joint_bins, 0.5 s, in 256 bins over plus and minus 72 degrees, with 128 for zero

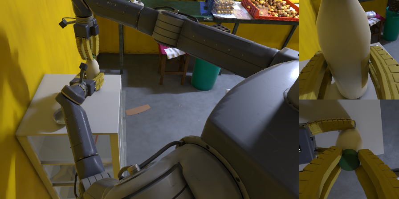R joints 87 -9 -69 28 -151 121 136, 764 39 179, -1 -1 -100, 62 -78 0, 22. L joints 29 2 -10 86 -145 60 -57, 768 35 69, 69 -67 -26, -70 -72 0, 59. Camera -22 318 684, 58 -46 -68, -57 -82 6

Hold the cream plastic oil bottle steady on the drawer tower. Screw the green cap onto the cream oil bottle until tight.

128 128 127 128 129 128 129 101 128 128 128 128 129 129 128 195
